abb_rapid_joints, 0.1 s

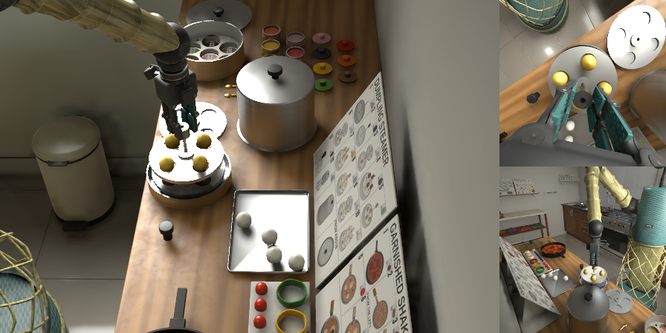R joints 133 21 23 105 -47 -44 -75, 737 -188 183, 0 1 -100, 91 42 0, 29. Torso joints 743. Camera 621 -1546 1348, 14 70 -70, 97 -24 -5
MoveAbsJ [133.3,20.9,23.0,105.0,-46.6,-43.6,-75.5], vmax, fine, tool0;
g_MoveTo 28.8;
Set_torso [743.2];

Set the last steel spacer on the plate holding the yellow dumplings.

MoveAbsJ [133.0,20.8,22.8,104.9,-46.7,-43.3,-75.4], vmax, fine, tool0;
g_MoveTo 0.2;
